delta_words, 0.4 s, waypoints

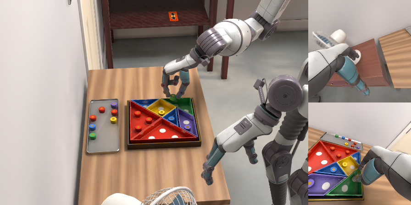R 58 1061 1446, -9 99 -15, -97 -5 26, 8, tips 21 38 153, 24 77 155, 8 55 83. L 190 885 875, 0 100 0, 91 0 40, 119, tips 21 13 152, 30 -130 154, 6 -130 154. Base. Camera 1132, -1 61 79, 100 1 0

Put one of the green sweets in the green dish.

R right 11 down 4 near 2 tipaway 0 close 8t500505499i501495499m500500500 L left 1 tipaway 0t500500500 B500500500
